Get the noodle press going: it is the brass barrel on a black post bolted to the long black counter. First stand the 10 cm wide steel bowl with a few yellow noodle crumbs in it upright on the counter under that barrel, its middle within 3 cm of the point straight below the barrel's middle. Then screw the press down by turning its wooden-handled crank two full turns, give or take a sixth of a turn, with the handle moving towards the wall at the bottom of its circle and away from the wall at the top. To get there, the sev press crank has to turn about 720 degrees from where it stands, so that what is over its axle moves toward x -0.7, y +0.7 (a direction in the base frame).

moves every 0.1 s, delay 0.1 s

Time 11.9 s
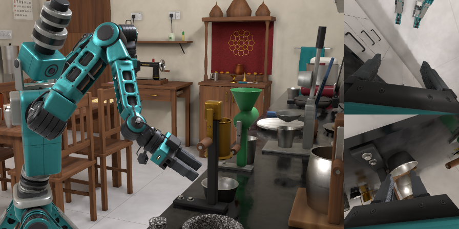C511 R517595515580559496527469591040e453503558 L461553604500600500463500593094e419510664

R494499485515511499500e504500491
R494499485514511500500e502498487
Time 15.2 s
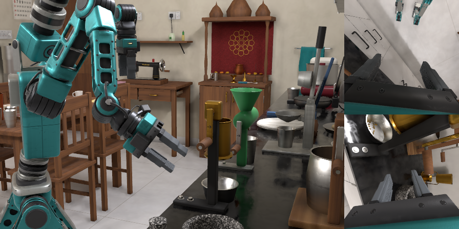C511 R504575483580559494556421476046e449481525 L461536604500600500463500593094e419495663

R500480500e500480500 L500479500e500480500
R500480500e500480500 L500480500e500480500
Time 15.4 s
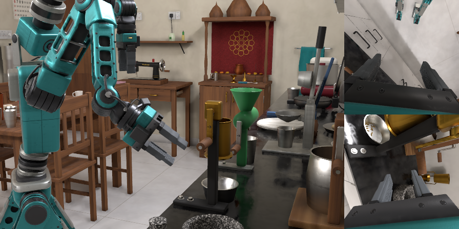C511 R504570483580559494556421476046e449477525 L461531604500600500463500593094e418490663

R500480500e500480500 L500481500e500480500
R500480500e500480500 L500481500e500480500
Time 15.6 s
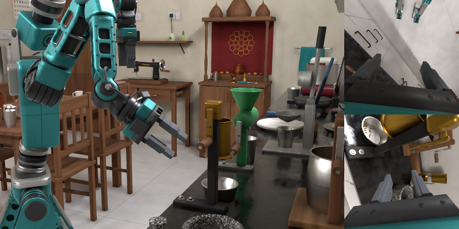C511 R504565483580559494556421476046e449470525 L461525604500600500463500593094e418484663

R500480500e500480500 L500480500e500480500
R500481500e501480499 L500481500e500480500
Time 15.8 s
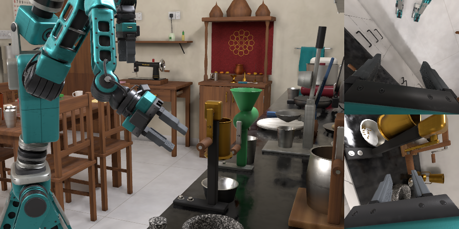C511 R504560483580559494556421476046e449466525 L461521604500600500463500593094e418479663

R500482500e502481499 L500482500e501481501
R500486500e504483497 L500485500e501482502
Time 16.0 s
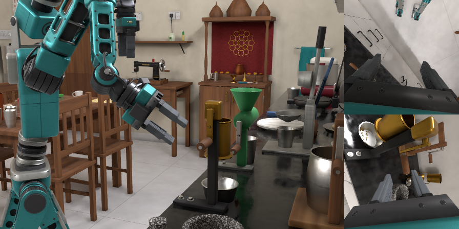C511 R504556483580559494556421476046e450462525 L460517604500600500463500593094e419475663

R500491500e504489497 L500491500e501487501
hold
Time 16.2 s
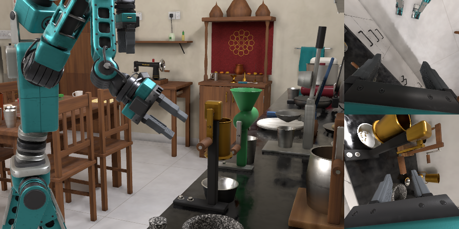C511 R504554483580559494556421476046e451459524 L460515604500600499463501593094e419472664

hold
hold
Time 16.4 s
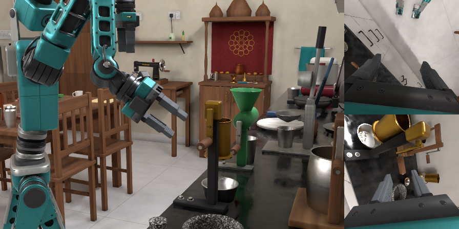C511 R504554483580559494557421476046e451459524 L461515604500600500463500593094e419472664

hold
hold
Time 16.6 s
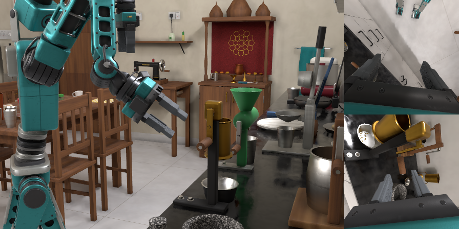C511 R504554483580559494556421476046e451459524 L460515604500600500463500593094e419472664

R507504499499500498500
R514510498498500496497
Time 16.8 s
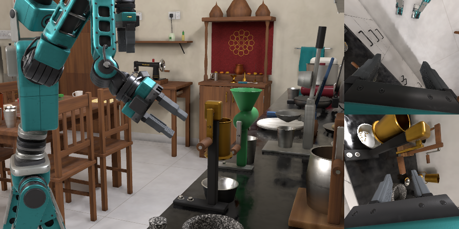C511 R505554482581558493555420476046e452460524 L460515604500600500463500593094e419472664

R520514498497500495500
R523516498497501494500
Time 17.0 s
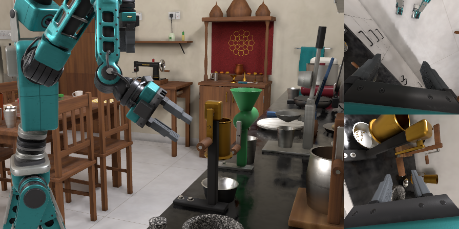C511 R509558482583555492553418478046e456463522 L461515604500600500463500593094e419472664

R524517498497501493500
R524516497497501493497
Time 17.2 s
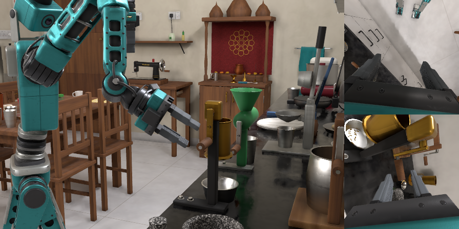C511 R515561481586551490548415479043e461468520 L460515604500600500463501593094e419472664

R520514497497500494500
R515511499498500495500
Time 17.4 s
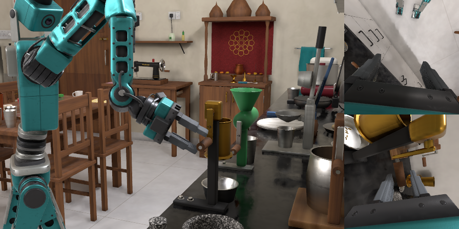C511 R519565481588546489544412481040e465473518 L461515604500600500463500593094e419472664

R508505500
R503501500
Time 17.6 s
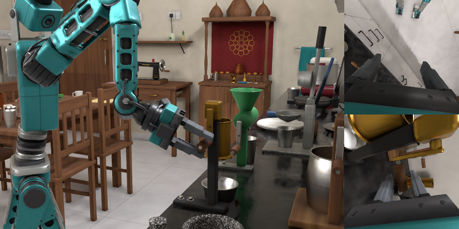C511 R521566480589544488542411482040e467475517 L461515604500600500463500593094e419472664

hold
R500500500500500500460
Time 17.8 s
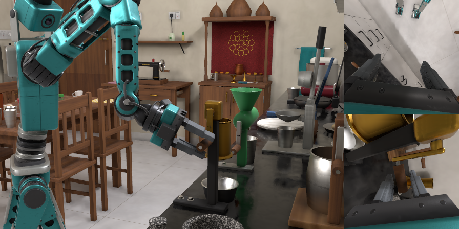C511 R522566481589544488542411482040e467475517 L460515604500600500463500593094e419472664

hold
hold
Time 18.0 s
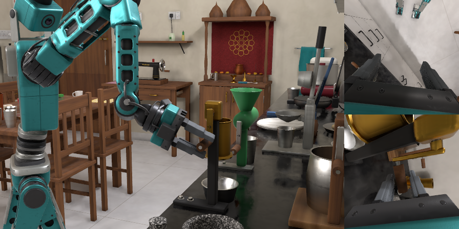C511 R522566480589544488542411482029e467475517 L461515604500600500463500593094e419472664

hold
hold
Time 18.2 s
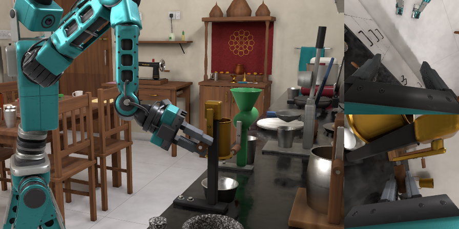C511 R522566481589544488542411482022e467475517 L461515604500600500463500593094e419472664

hold
R501499499
R505499497
R512499495
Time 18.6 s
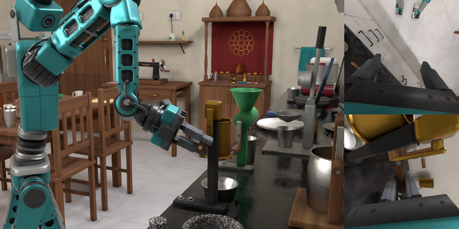C511 R522566481589544488542411482021e467475517 L460515604500600500463500593094e419472664

R521496491
R526490489
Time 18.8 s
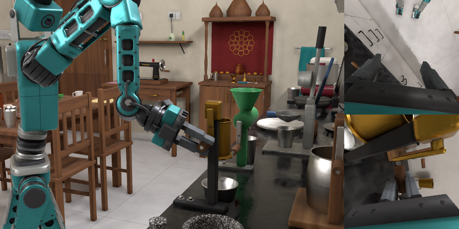C511 R523566480589544489542411482022e467476517 L460515604500600499463501593094e419472664

R529480488
R529471488
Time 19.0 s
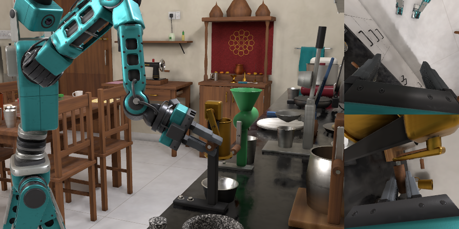C511 R529565478589544488542411482022e467476517 L461515604500600500463500593094e419472664

R523461490
R514456494
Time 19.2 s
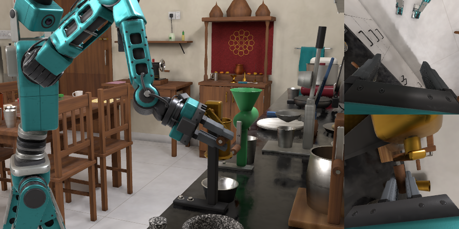C511 R536558474589544488542411482022e464472517 L461515604500600500463500593094e419472664

R502453499
R492453504
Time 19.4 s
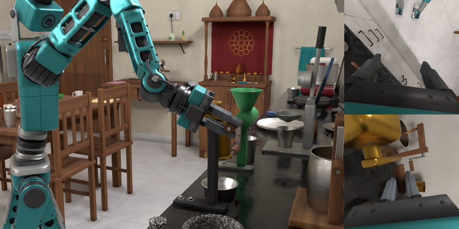C511 R538549473589544488542411482021e459467519 L461515604500600500463500593094e419472664

R482459508
R473462511
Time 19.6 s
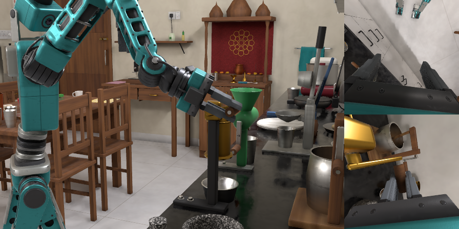C511 R536542474589544488542411482022e456464520 L461515604500600500463500593094e419472664

R466472514e477481529
R462482516e485488533
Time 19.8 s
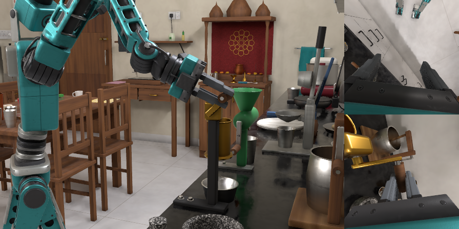C511 R531535476589545488542411482022e449458523 L461515604500600500463500593094e419472664

R460495517e491495531
R459506517e495498524
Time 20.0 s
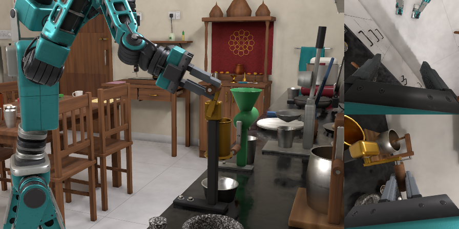C511 R522531480589543489541411482022e445455534 L461515604500600500463500593094e419472664

R461520516e502502510
R467532514e509507497
